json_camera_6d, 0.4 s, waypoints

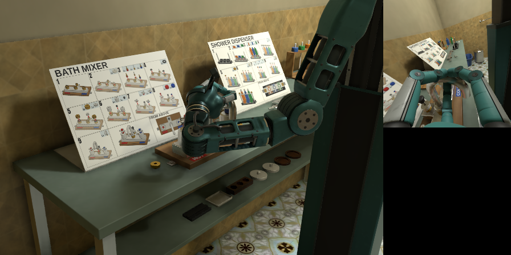R 98 -97 1103, 55 -29 78, 54 84 -7, 11, tips 0 -7 147, 7 4 148, -22 13 152. Base. Camera 526, 1 -92 -38
{"arm": {"position": [0.098, -0.097, 1.103], "rotation": [0.635, -0.461, -0.620, 0.541, 0.838, -0.069], "gripper": 0.011, "thumb": [0.000, -0.007, 0.147], "index": [0.007, 0.004, 0.148], "middle": [-0.022, 0.013, 0.152]}, "base": [0.000, 0.000, 0.000]}

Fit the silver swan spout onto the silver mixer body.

{"arm": {"position": [0.094, -0.100, 1.106], "rotation": [0.635, -0.474, -0.610, 0.545, 0.835, -0.082], "gripper": 0.033, "thumb": [0.000, 0.017, 0.127], "index": [-0.026, -0.015, 0.113], "middle": [0.024, -0.014, 0.110]}, "base": [0.000, 0.000, 0.000]}
